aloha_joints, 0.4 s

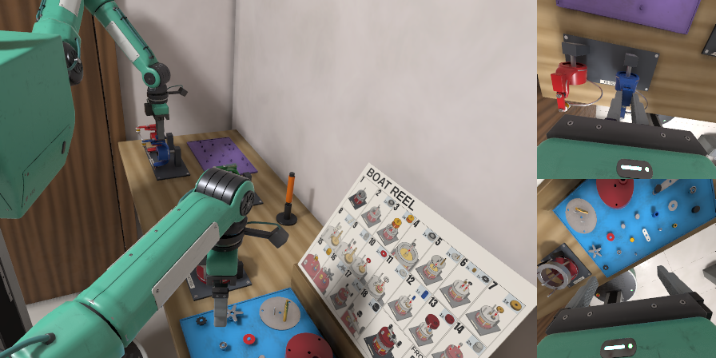R joints 69 54 -69 115 -100 98 -121, 517 -256 998, 0 0 -100, 0 -100 0, 110. L joints 17 120 -59 131 90 -42 42, 269 534 941, 0 0 -100, 36 -93 0, 17. Torso joints 681. Base. Camera 530 -764 1536, 9 86 -50, 100 -6 8
[0.296, 2.101, -1.027, 2.289, 1.566, -0.742, 0.741, 0.16, 1.207, 0.934, -1.211, 2.013, -1.738, 1.716, -2.113, 1.00, 0.681, 0.000, 0.000, 0.000]

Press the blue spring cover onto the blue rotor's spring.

[0.287, 2.084, -1.033, 2.278, 1.547, -0.735, 0.741, 0.00, 1.207, 0.934, -1.211, 2.013, -1.738, 1.716, -2.113, 1.00, 0.681, 0.000, 0.000, 0.000]
